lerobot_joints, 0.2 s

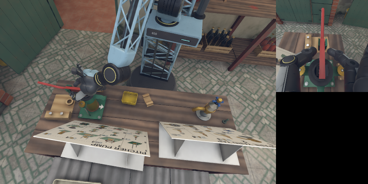R joints 7 37 -5 110 100 -47 45, 699 -337 205, 11 -79 -60, -99 -16 3, 28, tips 0 -27 176, 30 121 160, 0 25 178, -30 124 157. Torso joints 531. Base. Camera 964 27 780, -50 -10 -86, -27 96 5
{"j1.pos": 7.4, "j2.pos": 36.8, "j3.pos": -4.6, "j4.pos": 110.3, "j5.pos": 100.3, "j6.pos": -47.3, "j7.pos": 44.8, "grip.pos": 19, "thumb_x.pos": 0.0, "thumb_y.pos": -26.9, "thumb_z.pos": 176.0, "index_x.pos": 30.3, "index_y.pos": 121.4, "index_z.pos": 160.0, "middle_x.pos": 0.0, "middle_y.pos": 24.7, "middle_z.pos": 178.1, "ring_x.pos": -30.3, "ring_y.pos": 124.0, "ring_z.pos": 157.1, "t1.pos": 530.8, "forward.pos": 0.0, "left.pos": 0.0, "turn_left.pos": 0.0}

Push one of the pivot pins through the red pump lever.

{"j1.pos": 7.5, "j2.pos": 35.7, "j3.pos": -4.4, "j4.pos": 110.2, "j5.pos": 101.2, "j6.pos": -47.6, "j7.pos": 43.4, "grip.pos": 18, "thumb_x.pos": 0.0, "thumb_y.pos": -27.2, "thumb_z.pos": 176.2, "index_x.pos": 30.3, "index_y.pos": 125.4, "index_z.pos": 156.0, "middle_x.pos": 0.0, "middle_y.pos": 24.4, "middle_z.pos": 178.1, "ring_x.pos": -30.3, "ring_y.pos": 124.4, "ring_z.pos": 156.8, "t1.pos": 530.9, "forward.pos": 0.0, "left.pos": 0.0, "turn_left.pos": 0.0}
